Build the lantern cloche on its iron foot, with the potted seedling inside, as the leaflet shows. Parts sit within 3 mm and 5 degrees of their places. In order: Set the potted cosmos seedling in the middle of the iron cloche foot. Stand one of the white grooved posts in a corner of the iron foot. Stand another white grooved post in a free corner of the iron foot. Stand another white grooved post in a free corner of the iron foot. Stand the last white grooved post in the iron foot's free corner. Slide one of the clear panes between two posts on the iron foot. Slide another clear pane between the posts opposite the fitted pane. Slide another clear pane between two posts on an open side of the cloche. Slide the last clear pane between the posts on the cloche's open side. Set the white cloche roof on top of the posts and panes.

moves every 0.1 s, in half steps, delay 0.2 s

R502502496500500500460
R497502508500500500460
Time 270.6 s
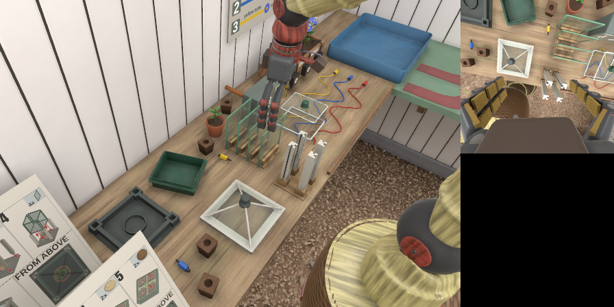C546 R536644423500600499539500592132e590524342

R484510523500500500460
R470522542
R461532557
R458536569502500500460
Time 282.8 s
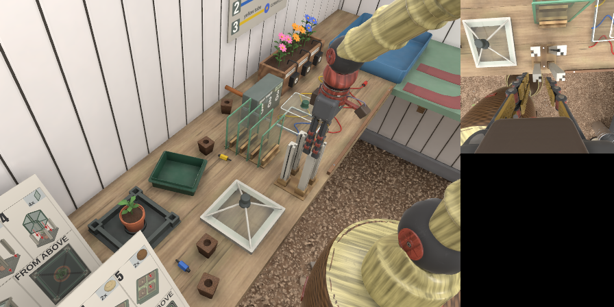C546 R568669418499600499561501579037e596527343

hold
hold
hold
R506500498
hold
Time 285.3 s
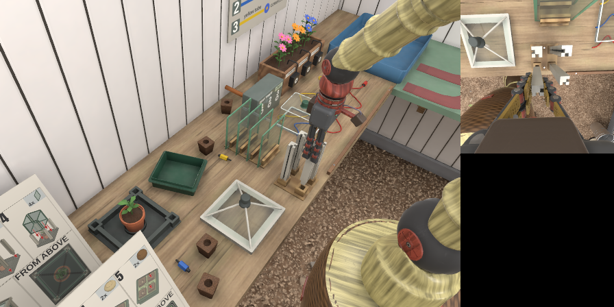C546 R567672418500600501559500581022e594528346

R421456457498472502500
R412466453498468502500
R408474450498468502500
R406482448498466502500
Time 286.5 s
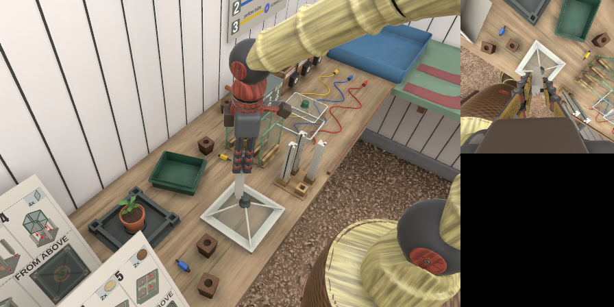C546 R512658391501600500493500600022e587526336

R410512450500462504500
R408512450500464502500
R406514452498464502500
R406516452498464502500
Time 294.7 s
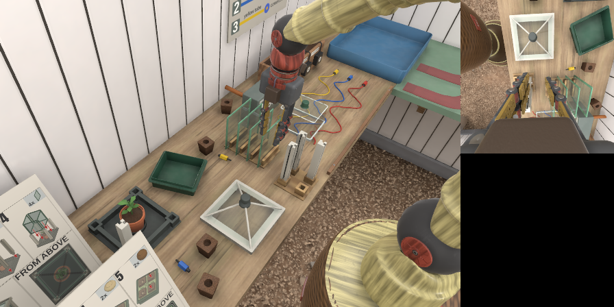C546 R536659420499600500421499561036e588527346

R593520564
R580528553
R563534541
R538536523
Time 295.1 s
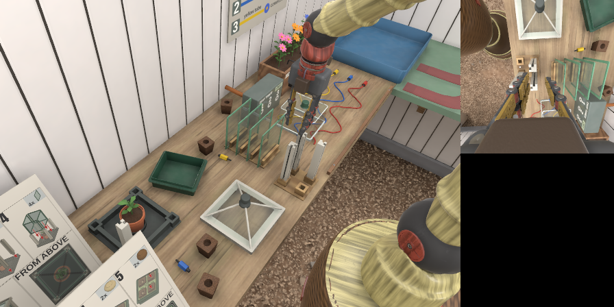C546 R557662435499600499421499561036e591528352

R519532512
R508518503
hold
hold
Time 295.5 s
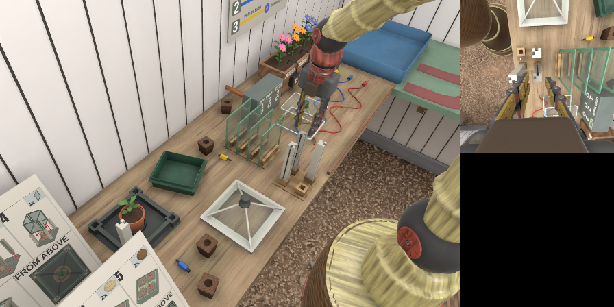C546 R564668440499600500421500561036e592531359

hold
hold
R504502498
R504502496e477508534
hold
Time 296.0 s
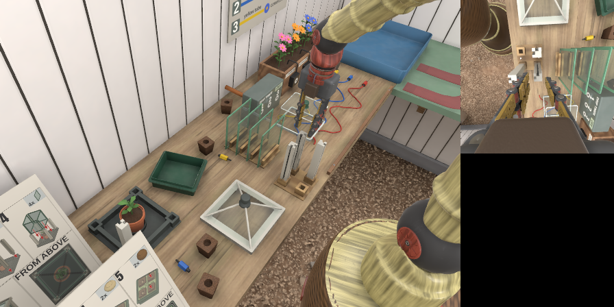C546 R564668440500600500421500561036e591531360

hold
R502502496
hold
R500510498
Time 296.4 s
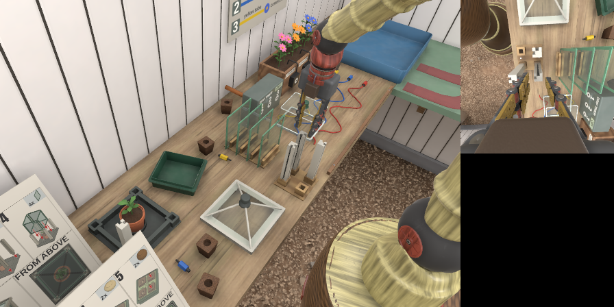C546 R564669440500600500421500561036e591531360

R498528498
R498548498
R500560498
R502560498500500500477
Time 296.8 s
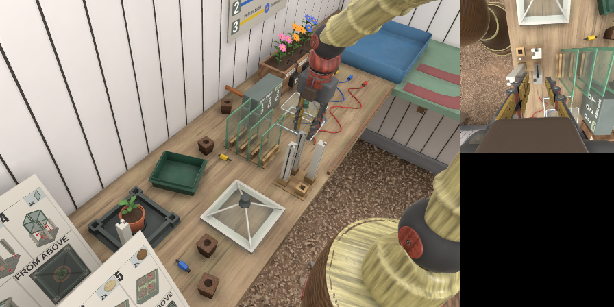C546 R564673440500600500421500561036e591531362

R502546496
R502528496
hold
R504500496
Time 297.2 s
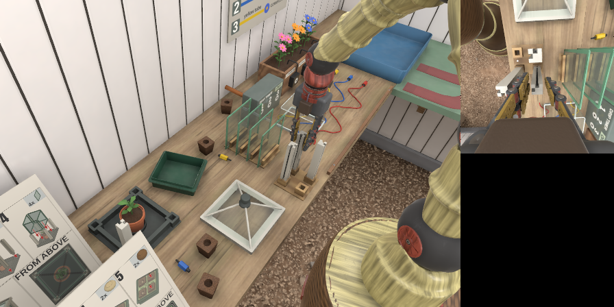C546 R563684440500600499421500561035e588536369

hold
hold
hold
R502482498
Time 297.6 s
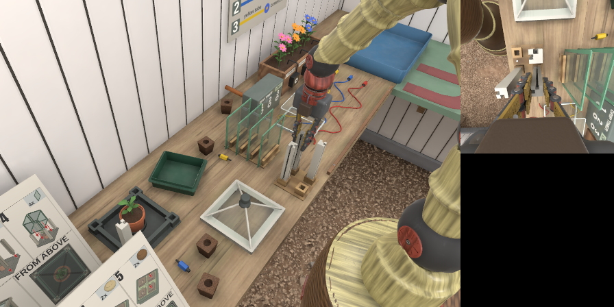C546 R564684440500600500421500561022e588536370

R502462498
R502444498
R498438496500504500500
R480436498500512500500
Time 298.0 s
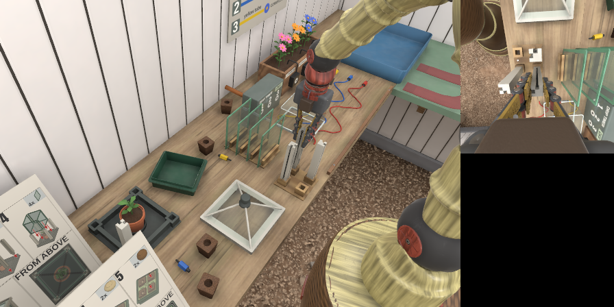C546 R564679440500600500421500561022e589535367

R458440497500520500500
R433448490500528500500
R415458479500534500500
R410468469498536502500
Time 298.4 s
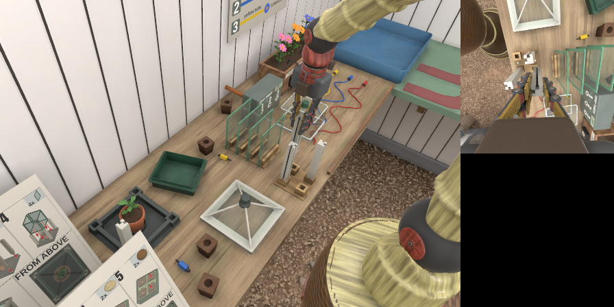C546 R557666439500600500428500569021e589531360

R413478461498536504500
R419488457500538504500
R424492454500538502500
R428496452500536502500
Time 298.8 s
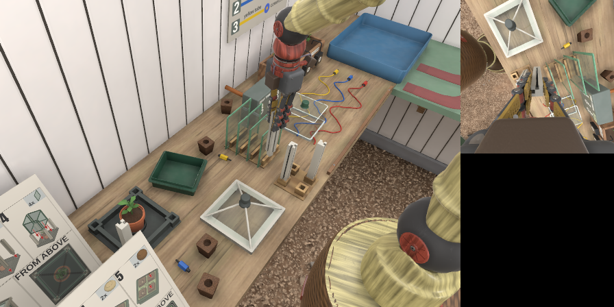C546 R538660433501600500449500586021e585529356

R428500450500536502500
R430502450500538502500
R430504450498538502500
R430504450498536504500
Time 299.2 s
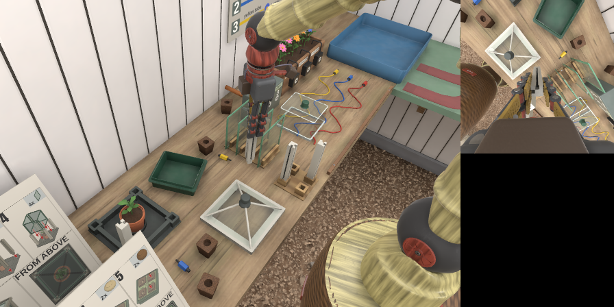C546 R522660424501600501474500597021e580529353

R430506450500536504500
R432506450500538502500
R432508448498538502500
R430510448498536502500
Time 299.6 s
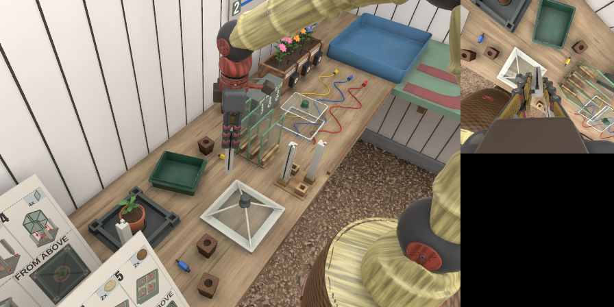C546 R506660414500600501501499600021e575530351

R428510448500536502500
R428514446500538502500
R426518444500538502500
R427526442498536502500
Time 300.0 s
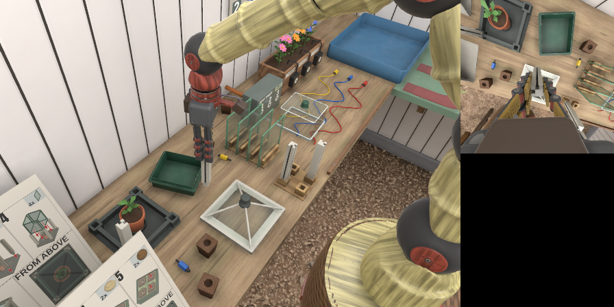C546 R491663403501600500528499596021e568532350

R426532444498534502500
R439540455500528502500
R457544466500522502500
R479540482500516504500
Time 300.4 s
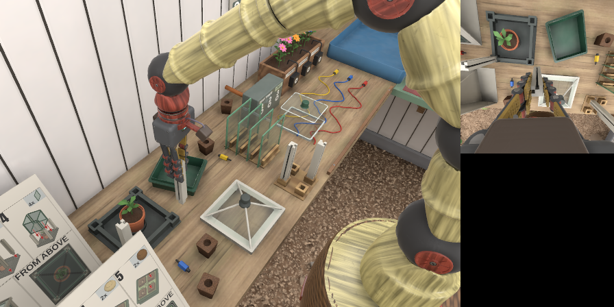C546 R474668392501600500552499585021e557535349

R495530494500512504500
R504516498
hold
hold
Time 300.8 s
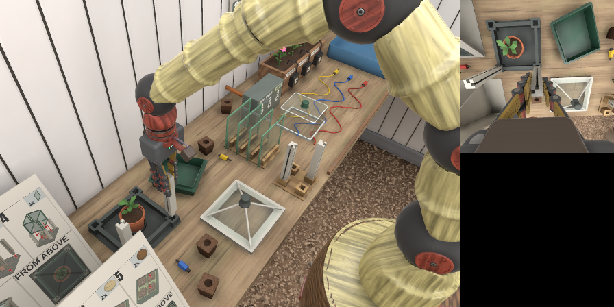C546 R470676388500600500561500579021e551539349

hold
hold
hold
R502500502
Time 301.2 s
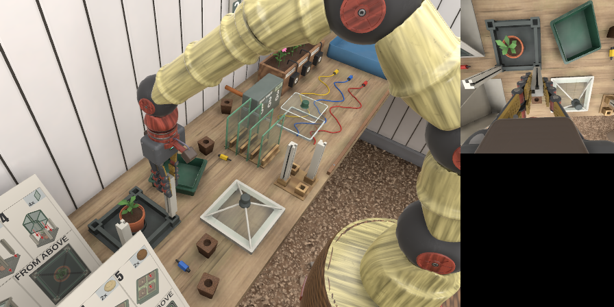C546 R470676388500600500561500579021e550540349

R502498502
R502498502
hold
hold
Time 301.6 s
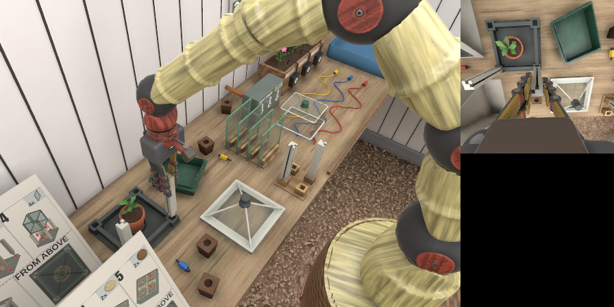C546 R470676389500600500561500579021e550540350

R502508500500500498500
R500514500
R500516498
R502512500
R504514500
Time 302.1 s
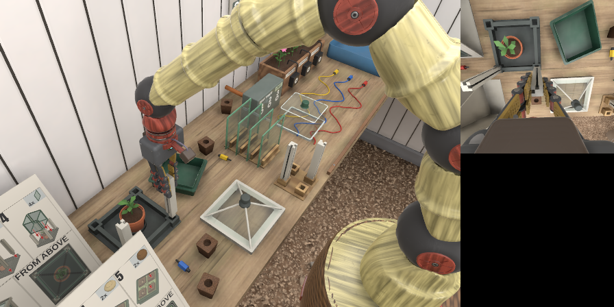C546 R469677389501600500561499579021e549541350

R504514500
R504516498
R502518500
R502516500
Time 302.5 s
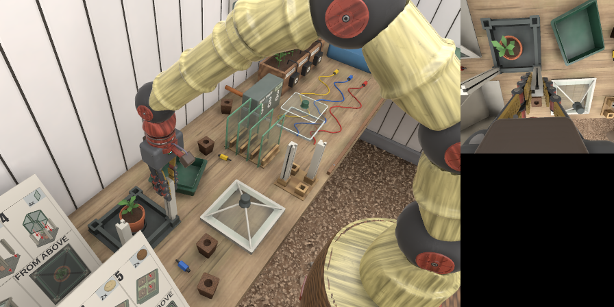C546 R469681389501600500561499579021e547542351

R502512500
hold
hold
R504502500500500500514
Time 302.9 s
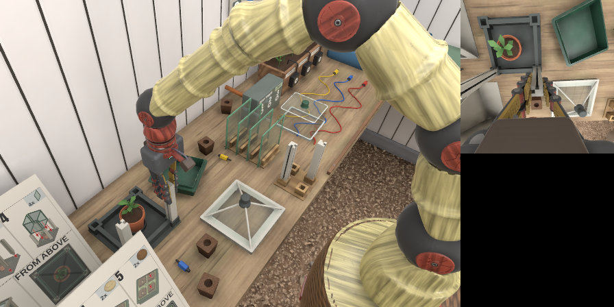C546 R469685389501600500561499579022e546544352

hold
hold
hold
hold
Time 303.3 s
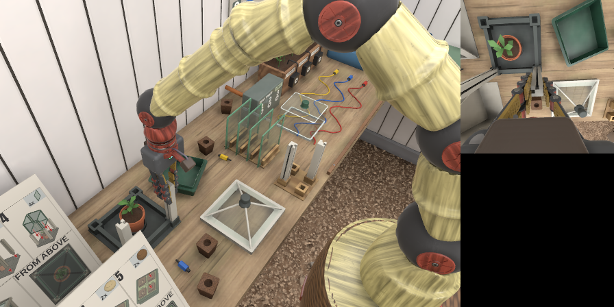C546 R469685389501600500561499579021e546544352

hold
hold
R502500498
hold
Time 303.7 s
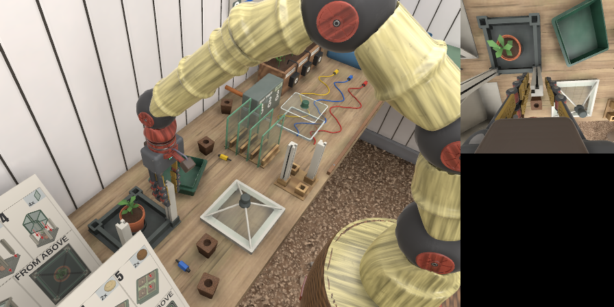C546 R469685389501600500561499579036e546544352

hold
hold
R504482500
R504462500
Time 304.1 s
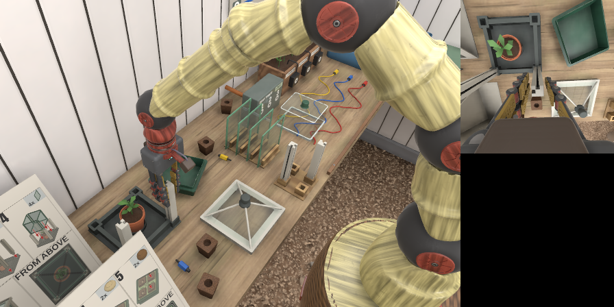C546 R469685389501600500561499579036e545544352

R504446500
R506442500
R508444503
R516448505
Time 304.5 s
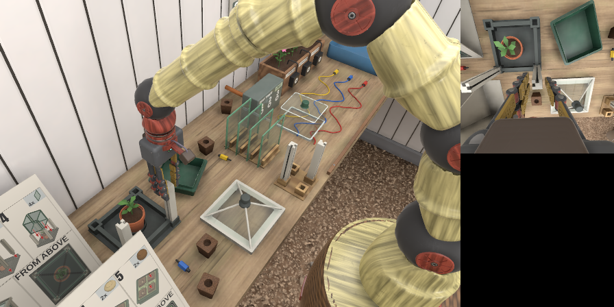C546 R469677389501600500561499579036e549541350

R535456515
R558460527
R579466537
R593472542
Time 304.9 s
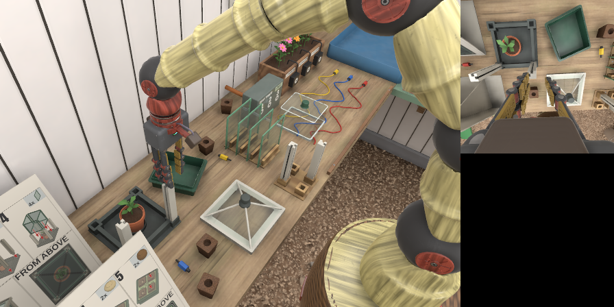C546 R474666391501600500561499579036e556536348

R599480544
R599486546
R597492546
R597494546
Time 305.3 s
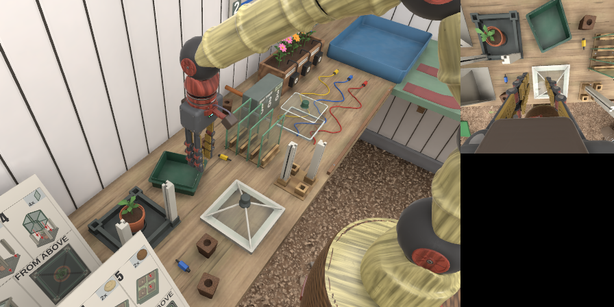C546 R493661399500600500561500579036e568531347

R599496546
R601498544
R601500544
R601502546502498498500
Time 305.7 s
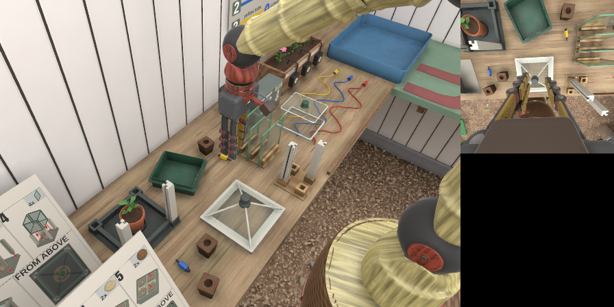C546 R513659409500600500561500579036e579528346

R601504544
R599506544
R599512544500500498500
R593518542
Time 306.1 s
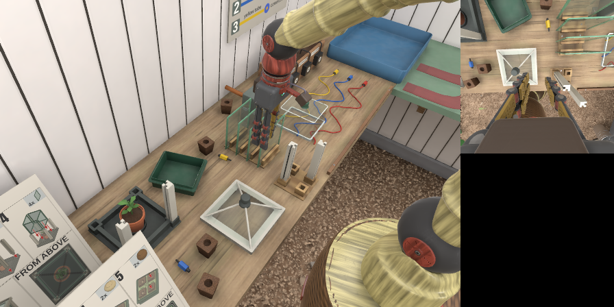C546 R534660418499600500560500580036e586527346

R577526534
R560532525
R537534515
R518528505
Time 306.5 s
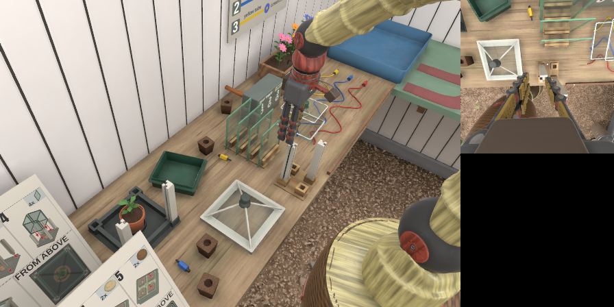C546 R551664426499600499560501580036e590527349

R508516501
R504506498
hold
hold
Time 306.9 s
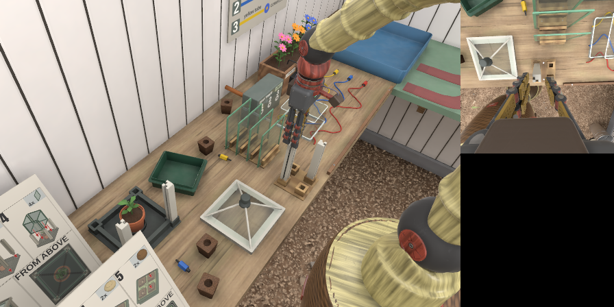C546 R555669428500600500560500580036e590529353

hold
hold
R504500496
hold
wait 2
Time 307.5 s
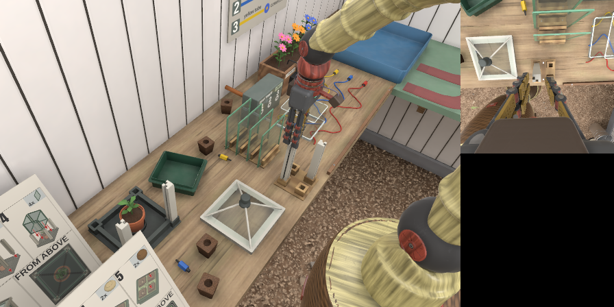C546 R555669428500600500560500580036e590529353

R500518498
R500540498
R500558496
R502562498500502500477
R502552498
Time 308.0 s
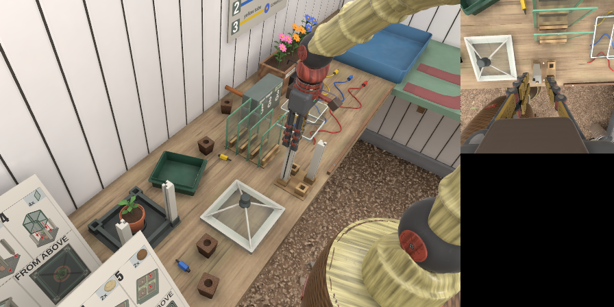C546 R555672428500600500560500580036e589530355

R502536498
R504518496
hold
hold
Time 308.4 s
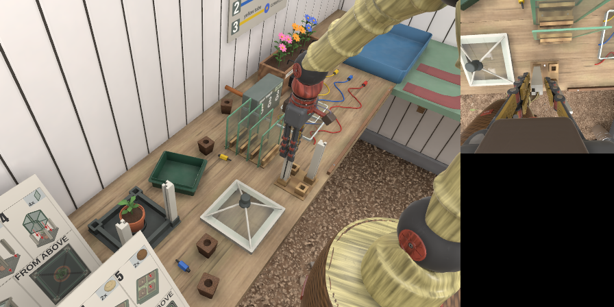C546 R554683428501600499561500579029e586534362

hold
hold
R502480498
R502460498
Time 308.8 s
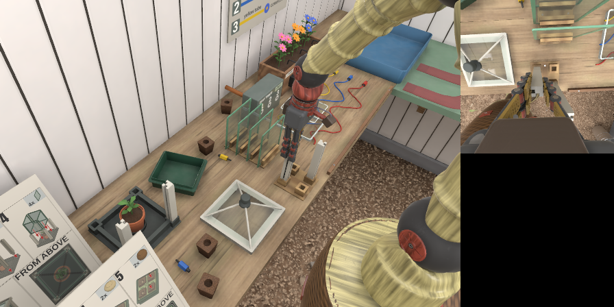C546 R555684428500600500561500579022e586534362

R502444498
R498440496
R482446495
R460454493
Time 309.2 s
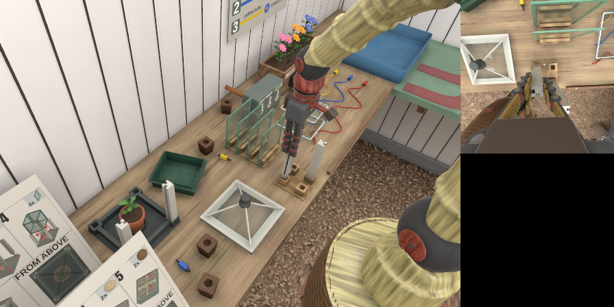C546 R555677428500600500561500579022e587532358

R433464488
R409470485
R397480482
R395486481
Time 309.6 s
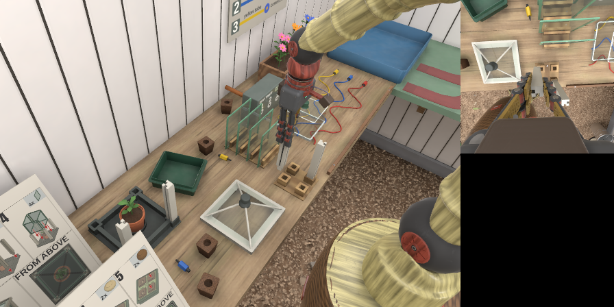C546 R546667427501600500561499579021e587529353

R395490481500500504500
R395492481
R395496479
R395498479
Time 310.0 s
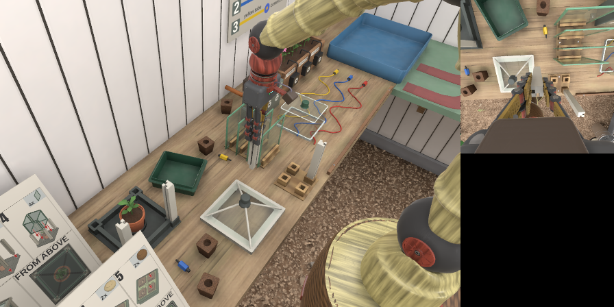C546 R523664424501600500561499579021e579530354

R393500481
R393502481
R393504481
R393504481
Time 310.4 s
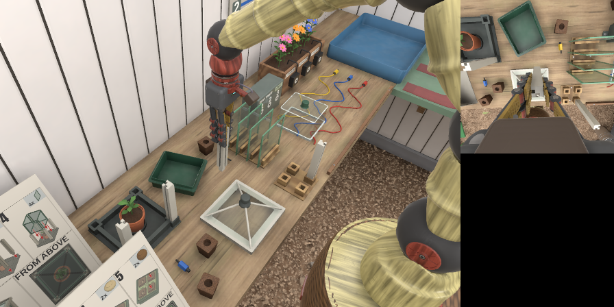C546 R501663420501600500561499579021e568533357

R393506481
R395508481
R395512481
R397514482
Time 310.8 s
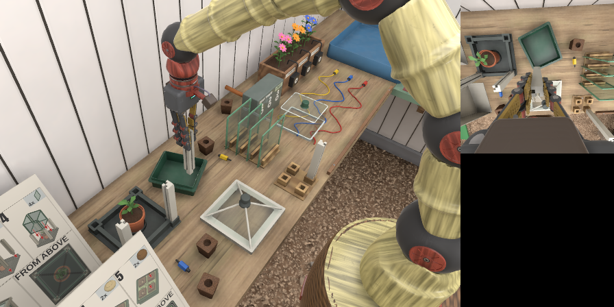C546 R477664417501600500561499579021e555539359

R399520482
R405524484
R421530487
R441534489
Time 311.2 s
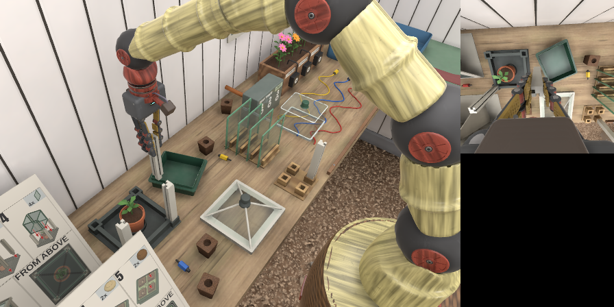C546 R454667414501600500561499579021e540548362

R464532493
R486526497
R498516500
hold
